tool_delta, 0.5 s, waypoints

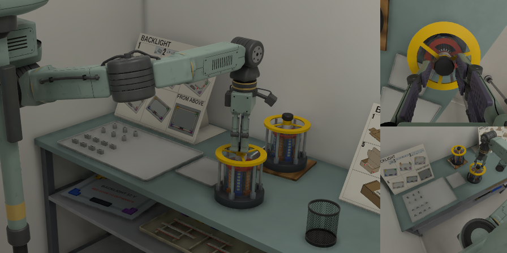R 149 661 1544, 0 100 0, -26 0 -96, 42. Camera 827, 1 37 93, 100 -2 0

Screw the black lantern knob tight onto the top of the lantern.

R500500500500500380500
